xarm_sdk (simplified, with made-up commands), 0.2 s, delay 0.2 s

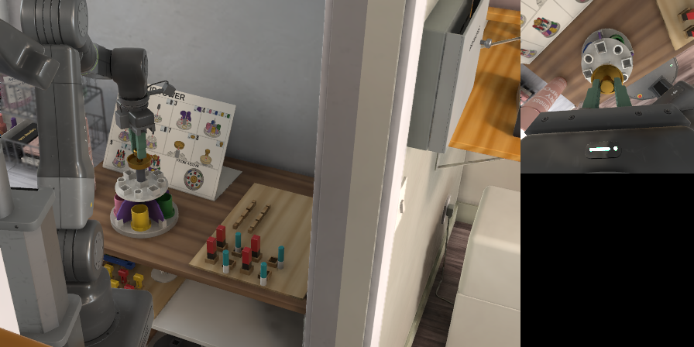R 484 -36 201, 0 0 -100, -78 -62 0, 23. Base. Camera -1002 -455 1126, 84 7 -55, 9 -100 1
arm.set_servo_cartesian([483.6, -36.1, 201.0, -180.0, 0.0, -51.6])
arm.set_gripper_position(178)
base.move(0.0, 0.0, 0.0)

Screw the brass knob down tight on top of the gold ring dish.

arm.set_servo_cartesian([483.3, -36.4, 199.4, -180.0, 0.0, -103.0])
arm.set_gripper_position(101)
